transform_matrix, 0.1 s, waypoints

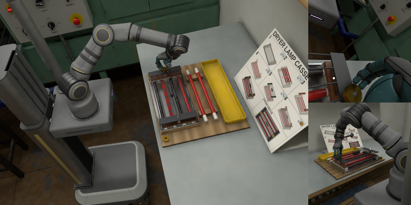R 460 118 100, 0 0 -100, -68 73 0, 35, tips 13 15 105, 20 63 106, 6 63 105. Base. Camera 460 -816 1009, -6 63 -78, 99 -8 -13
matrix: -0.733 -0.680 -0.002 0.460 -0.680 0.733 -0.002 0.118 0.003 -0.001 -1.000 0.100; gripper: 0.035; thumb: 0.013 0.015 0.105; index: 0.020 0.063 0.106; middle: 0.006 0.063 0.105
base: 0.000 0.000 0.000

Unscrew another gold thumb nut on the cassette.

matrix: -0.952 -0.305 -0.002 0.459 -0.305 0.952 -0.003 0.118 0.003 -0.002 -1.000 0.099; gripper: 0.036; index: 0.020 0.064 0.106; middle: 0.005 0.063 0.105
base: 0.000 -0.001 0.000
